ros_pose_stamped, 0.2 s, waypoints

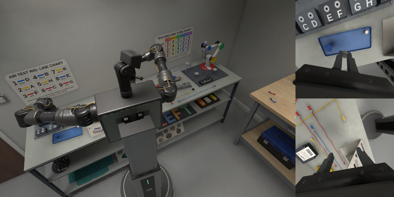R 493 -106 256, 0 0 -100, -100 10 0, 71. L 426 571 134, 0 0 -100, -39 -92 0, 15. Base. Camera -656 61 1248, 70 -18 -69, -31 -95 -7
right_pose: {position: {x: 0.4935, y: -0.1065, z: 0.2563}, orientation: {x: -0.672, y: 0.740, z: 0.001, w: 0.000}}
right_gripper: {position: 0.0711}
left_pose: {position: {x: 0.4263, y: 0.5715, z: 0.1338}, orientation: {x: -0.980, y: 0.197, z: 0.001, w: 0.000}}
left_gripper: {position: 0.0148}
base: {forward: 0.0000, left: 0.0000, turn_left: 0.000}

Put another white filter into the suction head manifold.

right_pose: {position: {x: 0.4933, y: -0.1061, z: 0.2564}, orientation: {x: -0.672, y: 0.740, z: 0.001, w: 0.000}}
left_pose: {position: {x: 0.4256, y: 0.5713, z: 0.1335}, orientation: {x: -0.980, y: 0.197, z: 0.001, w: 0.000}}
left_gripper: {position: 0.0127}
base: {forward: 0.0000, left: 0.0000, turn_left: -0.006}
